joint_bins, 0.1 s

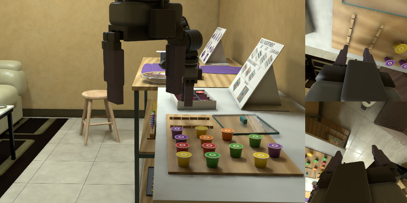R joints 82 25 -107 64 -69 2 131, 578 -213 278, 0 0 -100, 0 -100 0, 94. L joints -50 -7 17 114 -15 -66 55, 82 318 89, -6 4 -100, 85 -53 -7, 49. Torso joints 679. Base. Camera 1000 -517 389, -78 58 -24, 60 80 1

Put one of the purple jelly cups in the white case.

128 128 128 128 128 128 128 255 132 137 109 128 147 124 129 133 128 128 128 128
